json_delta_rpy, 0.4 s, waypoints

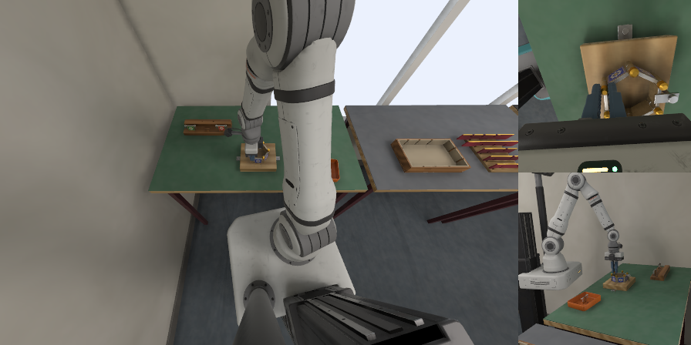R 427 72 79, 0 0 -100, 98 -21 0, 10. Base. Camera -11 136 706, 49 -10 -87, -21 -98 0

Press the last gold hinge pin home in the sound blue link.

{"arm": {"position": {"x": 0.2, "y": 0.0, "z": 1.7}, "grip": 0.24}}
